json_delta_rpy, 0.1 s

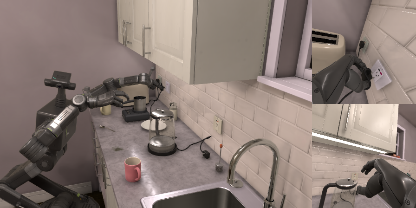R 528 -249 322, 74 46 -49, 64 -24 73, 44, tips 15 17 124, 24 76 125, 6 77 125, -10 41 65, -22 39 60. L 671 516 185, 76 30 -58, 40 -92 5, 30, tips 13 -23 124, 23 -67 126, 7 -68 126, -10 -43 56, -22 -42 51. Base. Camera 806 -1613 800, -8 94 -33, 100 8 0

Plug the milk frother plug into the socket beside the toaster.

{"right": {"position": {"x": 0.0, "y": -0.3, "z": -0.1}}, "left": {"position": {"x": 0.3, "y": 0.0, "z": 0.1}, "grip": 0.16}}
